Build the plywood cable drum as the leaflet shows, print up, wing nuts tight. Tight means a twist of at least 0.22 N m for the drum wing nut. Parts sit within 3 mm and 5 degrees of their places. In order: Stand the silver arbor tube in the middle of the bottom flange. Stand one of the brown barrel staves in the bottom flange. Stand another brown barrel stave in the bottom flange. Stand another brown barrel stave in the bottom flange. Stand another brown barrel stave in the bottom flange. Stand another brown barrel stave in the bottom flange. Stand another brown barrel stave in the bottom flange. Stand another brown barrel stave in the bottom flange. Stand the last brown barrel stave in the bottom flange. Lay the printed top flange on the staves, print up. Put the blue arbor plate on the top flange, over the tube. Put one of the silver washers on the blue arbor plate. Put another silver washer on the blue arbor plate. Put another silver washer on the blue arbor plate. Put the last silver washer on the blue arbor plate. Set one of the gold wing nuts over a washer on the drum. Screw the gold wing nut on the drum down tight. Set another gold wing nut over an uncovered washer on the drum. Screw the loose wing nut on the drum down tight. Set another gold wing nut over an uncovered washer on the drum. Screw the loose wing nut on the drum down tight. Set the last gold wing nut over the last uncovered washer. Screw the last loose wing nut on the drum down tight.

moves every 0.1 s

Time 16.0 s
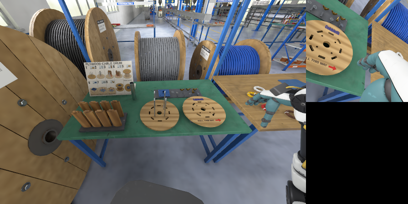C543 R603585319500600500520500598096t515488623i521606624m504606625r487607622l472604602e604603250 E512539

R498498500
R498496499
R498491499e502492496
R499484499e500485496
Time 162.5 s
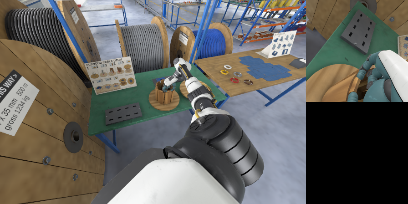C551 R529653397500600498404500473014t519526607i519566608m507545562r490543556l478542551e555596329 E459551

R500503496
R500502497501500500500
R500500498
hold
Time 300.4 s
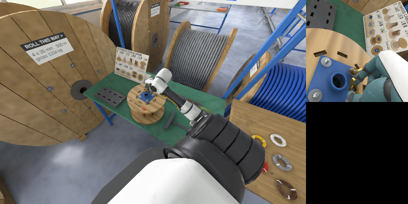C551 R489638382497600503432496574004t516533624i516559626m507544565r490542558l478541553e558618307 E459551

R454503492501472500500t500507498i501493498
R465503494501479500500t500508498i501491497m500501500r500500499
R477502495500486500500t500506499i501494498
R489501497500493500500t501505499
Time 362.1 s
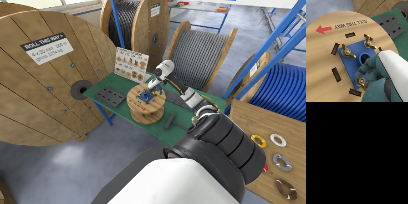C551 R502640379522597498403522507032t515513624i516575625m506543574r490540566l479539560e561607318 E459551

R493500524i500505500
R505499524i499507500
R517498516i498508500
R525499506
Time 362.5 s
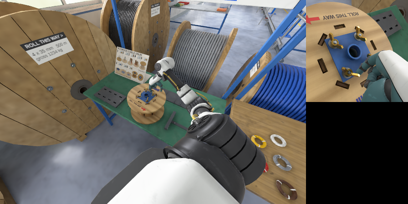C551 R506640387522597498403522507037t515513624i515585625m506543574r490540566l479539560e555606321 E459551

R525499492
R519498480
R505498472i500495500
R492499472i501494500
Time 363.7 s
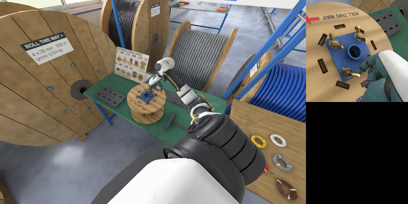C551 R506641387522597498403522507037t515513624i516585626m506543574r490540566l479539560e555607321 E459551

R523499492i499499500
R516498481
R507498483i499495500
Ri500493500
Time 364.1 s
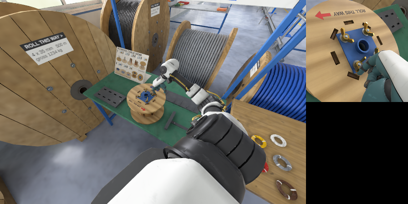C551 R511641383522598499403522507037t515512624i513586625m506543574r490540566l479539560e567601319 E459551

R499498498i501493500
R498498501i502494500
R499498501i502496500
hold
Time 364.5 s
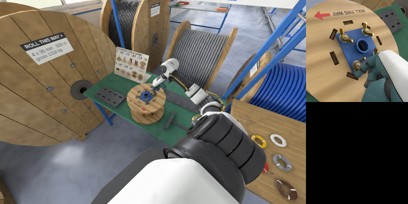C551 R511641383522597498403522507034t515513624i515579625m506543574r490540566l479539560e566601319 E459551

Ri500501500
Ri500502500
hold
R499496499t500512500i500488500
R498491500501499500500i500488500
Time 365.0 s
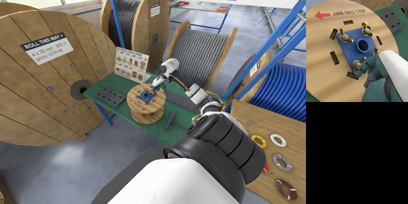C551 R511640383522597498403522507031t515515624i515578625m506543574r490540566l479539560e566601319 E459551

R494488499502493502500t500511500i500488500
R488489497504482504500t500510500i500495500
R481494496506472508500t500504500i500495500
R476499495507464511500t500503500i500496500
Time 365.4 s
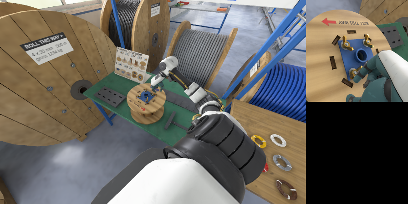C551 R506637383515598508403517485012t515528624i515566625m507543574r490540566l479539560e564601321 E459551

R477502495506464512500t500502499i500496499
R482502496504471510500t501516496i502485495m500500498r500500498l500500498
R488500498502482506500t501505499i501494499m499500500r500500499l500500499
R494499499501492503500t501513496i502487496m500500498r500500498l500500498
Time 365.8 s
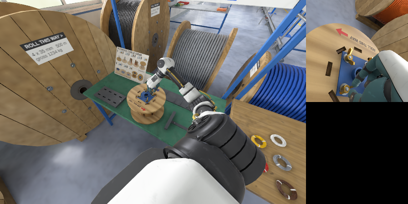C551 R498638382496598517415506447000t515538622i517555623m506543573r490540565l479539559e557604322 E459551

Rt500494502i499507502m500500501r500500501l500500501
Rt499493502i498509502
hold
R500498498
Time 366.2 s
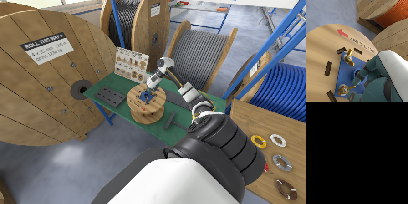C551 R497638382495598517416505445005t515532624i515562625m506543574r490540566l478539559e556604323 E459551

Ri500501501
R500499499500499500500
R500501499500497499500
R500503499500495499500
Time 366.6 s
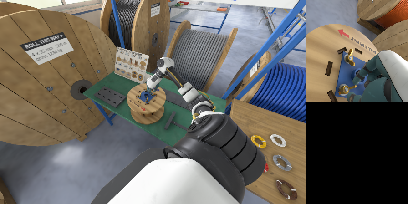C551 R497639382495598517417505444007t515531624i515563626m506543574r490540566l478539560e555604323 E459551

R500507498500494499500
R500510498500497499500
R500510499499509501500
R500507499499522503500
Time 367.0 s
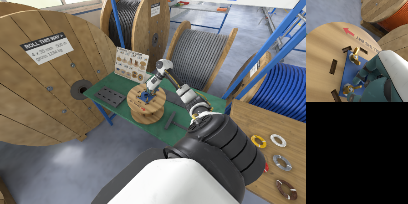C551 R498643382495599516417505444007t515531624i516563626m506543574r490540566l478539560e555606322 E459551

R501502499499533505500
R501499499499541507500
R500498499499542507500
R500498499499541507500
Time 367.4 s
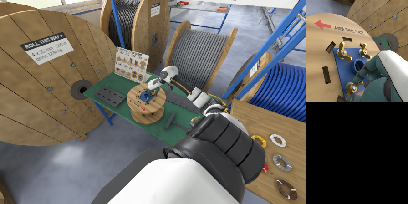C551 R498644382496599516400497494008t514531624i516564626m506543574r490540566l478539560e571602315 E459551

R499498499499540507500t502500501
R498498499499539507500i499498499
R498498499498540508500
R499498499498541508500t502500500
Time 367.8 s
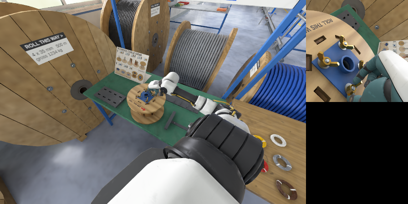C551 R498644382495599516414488550008t514530625i515564626m506543574r490540566l478539560e578604307 E459551

R499499499499543507500i500498499
R499499499499545507500
R499498500498545507500t503501500
R499498500498545507500i500497499
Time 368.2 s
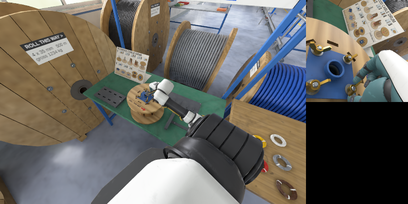C551 R498644382494599516461483591009t512530625i516564625m506543574r490540566l478539560e563622296 E459551

R499499500498545506500t506502499
R500499500498543506500
R500498499499536505500t509503500
R500498499499526503500t507506499i499497499
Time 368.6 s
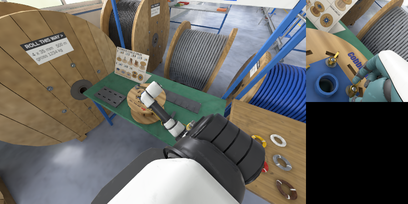C551 R498644383494599516520485597009t509529624i516563625m506543574r490540566l478539560e539632291 E459551

R501498499499516502500t507513497i500491497m500500498r500500498l501500498
R501498498500508501500t509520494i502484494m500500497r500500497
Rt510521494i502483494m500500497l501500497
Rt511522494i502482494m500500497r500500497
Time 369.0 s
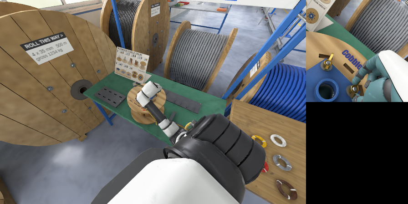C551 R498644382495599516533486593002t506535622i518561624m506543571r490540563l479539557e534632290 E459551

Rt511519494i501482493m500500497r500500497l500500498
Rt510516495i500485494m500500497l500500498
R501498500500496499500t509506498i500496498m500500499r500500499l500500499
R501498500501490498500t507487502i498513501m500500502r500500502l500500502
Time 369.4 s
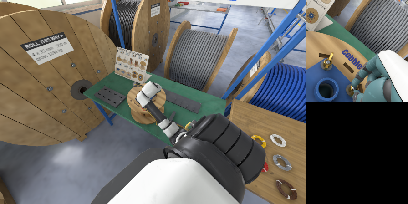C551 R498644383495599516532486594000t509538622i517556623m506544568r490540561l479539555e534632291 E459551

R501498500501480496500t506474502i498526502m500498504r500500504l500500503
R501496500502471495500t505472502i497529502m500499504r500500504l500500503
R501493500502469495500t503478501i498521501m500501504
R500489500501472496500t501492500i500507500r500500502l500500502
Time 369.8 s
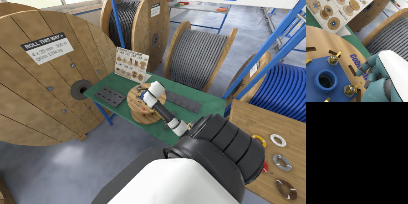C551 R498643383495599517497483599039t515510624i515584625m506543573r490540565l479539558e548629292 E459551

R503486500500482497500t500499500i500501500
R509484501499495498500i500498500
R520484504497509499500
R531484507495519499500
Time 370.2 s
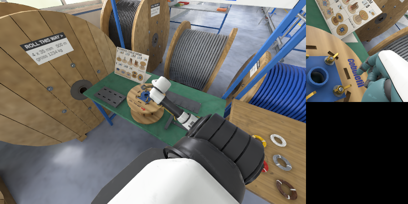C551 R503637384497599514486485598041t515509624i515585625m506544574r490540566l478539560e560622299 E459551

R542486509494527500500
R549487511493532500500
R548488511493532500500
R542488509494528501500
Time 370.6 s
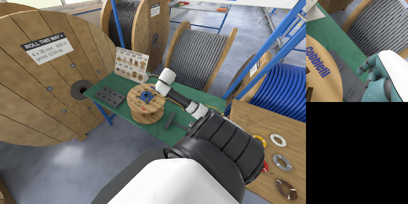C551 R522633388501600505528495596040t515509624i515585625m506544574r490540566l478539560e570610308 E459551

R530491506495520501500
R520494503497514500500
R509496501
hold
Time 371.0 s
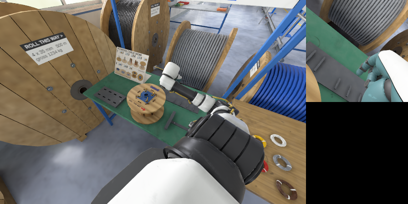C551 R532630390500600500548500588040t515509624i515585625m506544574r490540566l478539560e576601312 E459551

R499499499500500500500
hold
hold
hold
R498498500
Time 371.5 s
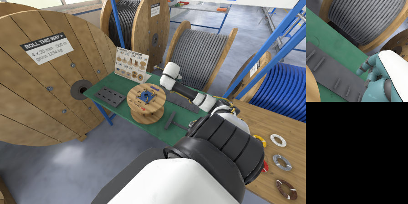C551 R532630390500600500548500588040t515509624i515585625m506544574r490540566l478539560e577600312 E459551

hold
hold
hold
hold
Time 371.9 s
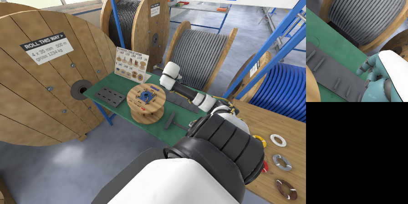C551 R532630390500600500548500588040t515509624i515585625m506544574r490540566l478539560e576601312 E459551

hold
hold
hold
hold
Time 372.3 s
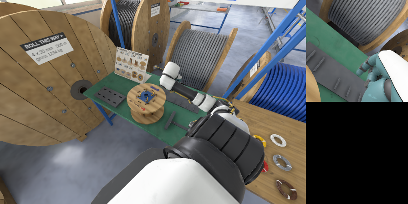C551 R532630390500600500548500588040t515509624i515585625m506544574r490540566l478539560e576601312 E459551

hold
hold
hold
hold
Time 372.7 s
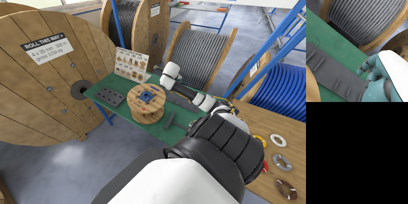C551 R532630390500600500548500588040t515509624i515585625m506544574r490540566l478539560e576601312 E459551

done
